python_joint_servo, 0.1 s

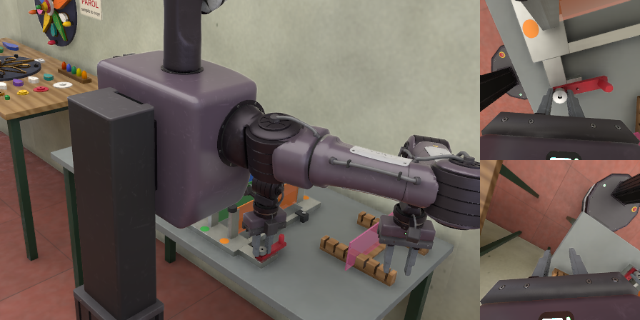R joints 101 78 -114 115 -77 -3 90, 385 -361 182, 0 0 -100, -59 80 0, 36. L joints 78 12 -115 97 -64 -15 65, 358 9 44, 0 0 -100, 94 -33 0, 26. Torso joints 782. Base. Camera -574 -731 891, 67 60 -44, 69 -72 6
right.servo_j([1.768, 1.367, -1.984, 2.016, -1.352, -0.059, 1.568])
right.gripper.move(0.036)
left.servo_j([1.361, 0.205, -2.004, 1.686, -1.120, -0.261, 1.130])
left.gripper.move(0.026)
torso.move(0.782)
base.move(0.000, 0.000, 0.000)

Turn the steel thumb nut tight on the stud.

left.servo_j([1.426, 0.170, -2.082, 1.699, -1.057, -0.211, 0.730])
left.gripper.move(0.000)
